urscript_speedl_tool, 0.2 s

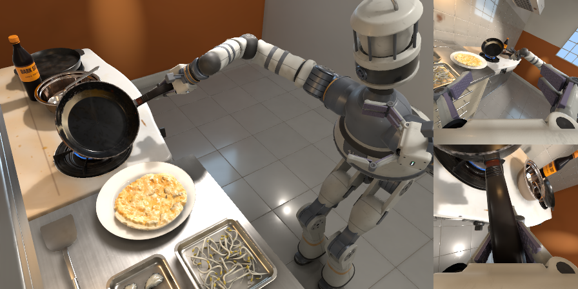R -203 622 948, -78 59 19, -34 -66 67, 6. L 305 467 562, -88 7 47, 40 -41 82, 120. Camera 737, 0 67 74, 100 0 0

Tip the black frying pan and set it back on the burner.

speedl(in_tool([0.013, -0.016, 0.027, 0.27, -0.11, 0.26]), a=5) # right
rq_move(255) # right
speedl(in_tool([0.000, 0.000, 0.000, 0.00, 0.00, 0.00]), a=5) # left
rq_move(0) # left
